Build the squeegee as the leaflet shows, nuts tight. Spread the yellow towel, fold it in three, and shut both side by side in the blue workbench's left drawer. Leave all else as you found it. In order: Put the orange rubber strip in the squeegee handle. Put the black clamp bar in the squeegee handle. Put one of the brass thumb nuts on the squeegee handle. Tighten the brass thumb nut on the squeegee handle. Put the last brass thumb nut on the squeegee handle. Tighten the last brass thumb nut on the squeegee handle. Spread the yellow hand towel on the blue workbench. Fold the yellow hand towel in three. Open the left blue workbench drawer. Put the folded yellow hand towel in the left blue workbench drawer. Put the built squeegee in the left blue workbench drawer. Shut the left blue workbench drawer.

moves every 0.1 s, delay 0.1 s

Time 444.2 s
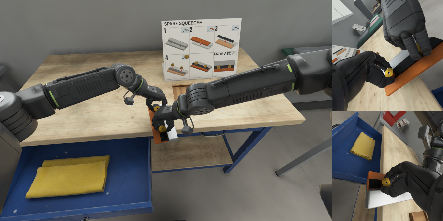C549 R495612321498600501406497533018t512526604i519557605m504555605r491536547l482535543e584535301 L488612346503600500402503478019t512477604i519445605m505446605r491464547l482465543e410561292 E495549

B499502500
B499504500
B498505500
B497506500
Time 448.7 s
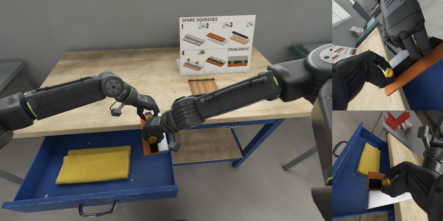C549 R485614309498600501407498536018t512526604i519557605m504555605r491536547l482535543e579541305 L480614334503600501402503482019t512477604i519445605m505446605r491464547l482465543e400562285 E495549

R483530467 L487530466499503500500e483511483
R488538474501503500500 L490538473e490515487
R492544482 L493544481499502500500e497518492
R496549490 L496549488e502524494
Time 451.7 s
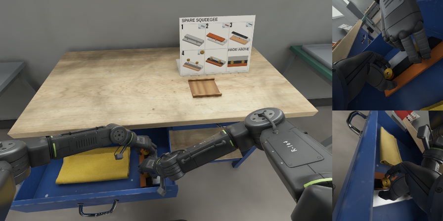C549 R479662298498600501408497540041t512513605i520567605m505567605r491535550l482534545e567583302 L474663322503600500401503485041t513488604i519435605m505435605r491465550l482466546e401585277 E495549

Ri500499500m500497500r500500502l500500501 Lt500499500r500500502l500500501
Rm500494500l500500501 Lr500500502l500500501
Rt501500500r500500502 Ll500500501
Rl500500501 Ll501500501
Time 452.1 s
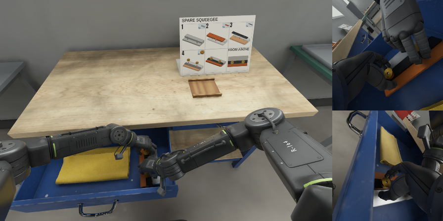C549 R479662298498600501408498540041t512513605i520566606m505568605r491534554l482533548e567583302 L474663322503600500401503485040t513487604i520434605m505435605r491466554l481467548e401585277 E495549

Rl500500501 Lr500500501
R500499499m500499500 L500498499l501500501
R500497499l501500501 L500496499
R500493499 L500492499
R501488499 L501488499
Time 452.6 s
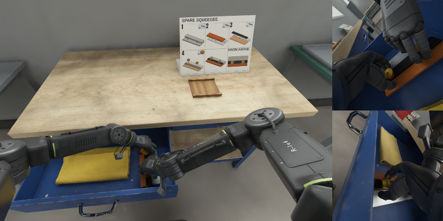C549 R479662297498600501408498540040t513513605i520566606m505566605r491534555l482533549e566583302 L474662322503600500401503485040t513487604i520434605m505435605r491466556l482467549e401585277 E495549

R501480499 L501480499
R501472499e502480508 L501472498
R500463499e503473510 L500461498
R500455499e503468511 L499452496
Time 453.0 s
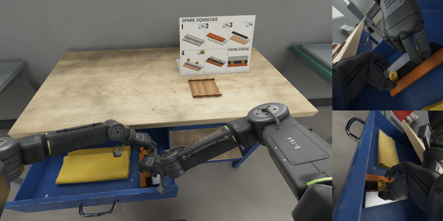C549 R479657297498600501408498540040t513513605i520566606m505566605r491534555l482533550e567580303 L474657322503600501401503485040t513487604i520434605m505435605r491466556l482467550e399582277 E495549

R501459498e504470509 L498455496
R501472498 L499470497
hold
L501495499
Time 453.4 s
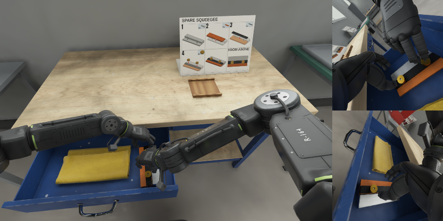C549 R479643297498600501408497540040t513513605i520566606m505566605r491534555l482533550e569571306 L474643321503600501401503485040t513487604i520434605m505435605r491466556l482467550e395575277 E495549

hold
hold
R502486498501494500500t500503500i500497500m500497500 L490482497500498500500
R504473496503488499500t500505500i500495500m500495500 L479465496500496500500e479477488
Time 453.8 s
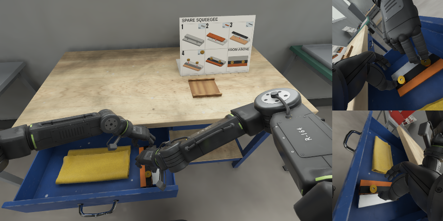C549 R479643297498600501408498540040t513513605i520566606m505566605r491534555l482533550e569570306 L474642321503600500401503485040t513487604i520434605m505435605r491466556l482467550e394574277 E495549

R506463494504482498500i500495500m500495500 L465454494500494501500e470470479
R507462492505478497500t500504500i500494500m500495500 L456454493500492501500
R508464492505475497500t500504500i500494500m500495500 L450456492500491501500
R508468493505476497500t500504500i500494500m500495500 L448458492499491501500
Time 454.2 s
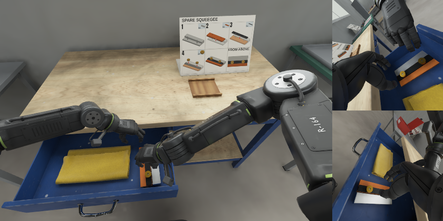C549 R481632296499600506402498520029t513518605i520559606m505560605r491534555l482533550e569558308 L462628320502600501402502478040t513487604i520434605m505435605r491466556l482467550e386567271 E495549

R506478495504483498500t500504500i500494500m500495500 L446460492499491502500
Rt499505500i500494500m500495500 L445461494499491502500
R502495498t499505500i500494500m500495500 L442466497499490501500
R501498499500499499500t500505500i500494500m500495500 L440471500499489501500
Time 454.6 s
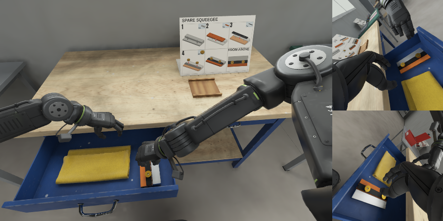C549 R483625295500599510400500502017t513523605i520552606m505553605r491534555l482533550e569545309 L445615318500600501405501468040t513487604i520434605m505435605r491466556l482467550e376559258 E495549

R501499499t500505500i500494500m500495500 L437478504499488501500
Rt500505500i500494500m500495500 L437483506500488501500
Rt500505500i500494500m500495500 L442488507500489500500
Rt500505500m500495500 L453491506500490500500
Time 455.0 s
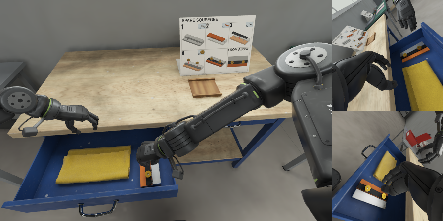C549 R483625295501599510400500502006t513528605i520546606m505548605r491534555l482533550e569544309 L427609319500600501410500457040t513487604i520434605m505435605r491466556l482467550e372556245 E495549

Rt500505500m500495500 L470495504
Rt500505500 L485497502
Rt500503499i500499500m500498499
Rt501514495i499494498m499494497r500500499l500500499
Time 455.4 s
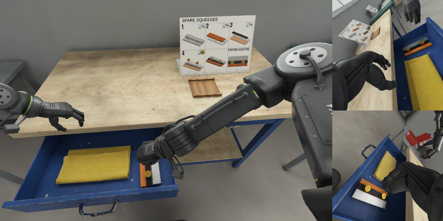C549 R483625295501600510400501502000t512533605i520541605m505542606r491534555l482533550e569544309 L414607321500600500414501450040t513487604i520434605m505435605r491466556l482467550e370555241 E495549

Rt502514494i498494497m499493496r500500497l500500498
Rt501506498i499497499m500497499l501500498
Rt501503499i499499499m500499499l501500498
Rr500500498l500500498
